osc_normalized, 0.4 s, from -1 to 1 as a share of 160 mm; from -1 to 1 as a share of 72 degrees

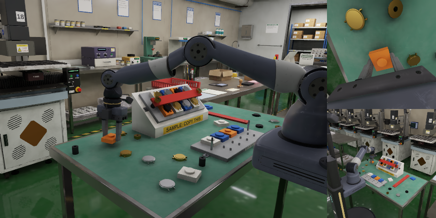R 646 340 34, -3 8 -100, -94 -33 0, 49. Base. Camera -129 871 404, 66 -70 -27, -72 -69 3

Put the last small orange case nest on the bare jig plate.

[-0.343, -0.269, 0.375, 0.008, 0.001, 0.194, 0.30, 0.000, 0.000, 0.000]
